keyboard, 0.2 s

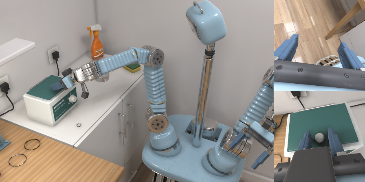R -356 756 1203, -76 53 37, 43 -1 90, 40. L 383 807 807, -65 68 -35, -56 -11 82, 94. Camera 921, 0 55 84, 100 0 0

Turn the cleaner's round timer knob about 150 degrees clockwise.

R> d24 r2 s7 i7 l2 z3
